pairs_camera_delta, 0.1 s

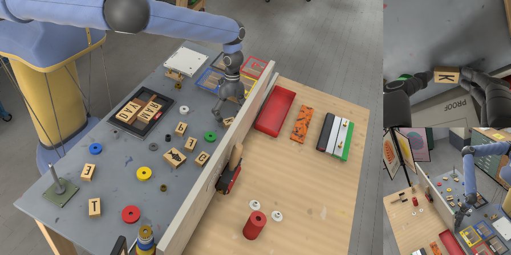R 159 -35 1294, 2 85 53, 90 -24 36, 63, tips 0 -43 177, 15 42 178, -15 42 178. Base. Camera 938, 11 -67 -73

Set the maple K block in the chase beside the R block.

position x=+0 y=+2 z=+1 rotation rx=+0.0 ry=+0.1 rz=-0.2 grip=-9 thumb thumb_x=+0 thumb_y=+5 thumb_z=+0 index index_x=+0 index_y=-5 index_z=+0 middle middle_x=+0 middle_y=-5 middle_z=+0 | base forward=+0 left=+0 turn_left=+0.0
